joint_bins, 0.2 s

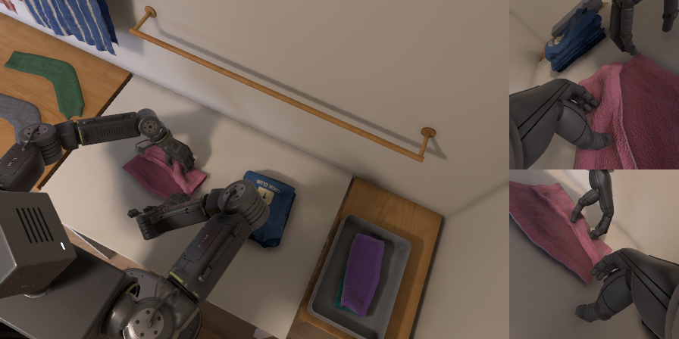R joints 90 12 -133 125 29 -81 134, 385 -26 830, 5 0 -100, 100 0 5, 51, tips 12 8 104, 18 71 106, 3 71 106, -11 71 102, -23 73 92. L joints 59 27 -76 73 96 -58 -50, 523 48 817, -10 0 -99, -9 100 1, 44, tips 13 -11 104, 18 -68 105, 3 -68 105, -10 -68 102, -23 -70 92. Torso joints 734. Base. Camera 94 -347 1999, 41 12 -90, 44 -90 8

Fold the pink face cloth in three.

128 125 132 123 133 128 126 144 128 131 128 128 128 128 128 127 128 128 127 128 128 126 128 128 128 128 128 128 128 128 141 128 128 128 128 128 129 128 128 128 128 128 128 128 128 128 128 128 128 128
